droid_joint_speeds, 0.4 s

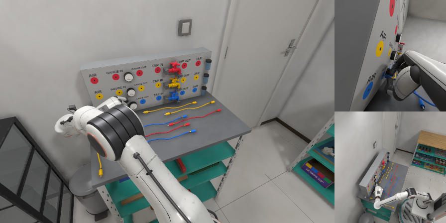R joints -29 42 82 -114 109 110, 750 65 49, 46 -56 -69, 2 -77 64, 0, tips 26 52 154, 26 79 157, 9 63 89, -14 61 80, -31 59 73. Torso joints 357. Base. Head -23 38. Camera 21 123 586, 72 -31 -62, -40 -92 0

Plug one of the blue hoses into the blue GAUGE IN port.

[0.01, 0.05, -0.07, -0.02, 0.04, -0.01, 1.00, 0.002, 0.005, -0.002, 0.001, -0.003, -0.003, 0.000, 0.003, 0.000, -0.002, 0.000, -0.003, 0.000, 0.000, 0.000, 0.000, 0.000, 0.000, 0.000, 0.00, 0.00]
